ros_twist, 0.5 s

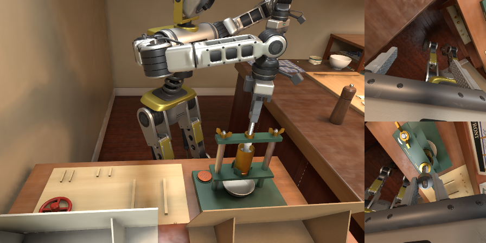R 503 -188 337, -1 0 -100, 56 -83 0, 29. L 318 256 411, 0 0 -100, 0 -100 0, 110. Base. Camera 775 -802 703, -57 63 -54, 72 69 5

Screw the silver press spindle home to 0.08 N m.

right_twist: {linear: {x: -0.001, y: 0.000, z: 0.000}, angular: {x: 0.00, y: 0.00, z: -1.43}}
right_gripper: {position: 0.021}
left_twist: {linear: {x: 0.000, y: 0.000, z: 0.000}, angular: {x: 0.00, y: 0.00, z: 0.00}}
left_gripper: {position: 0.110}
cmd_vel: {linear: {x: 0.000, y: 0.000}, angular: {z: 0.000}}
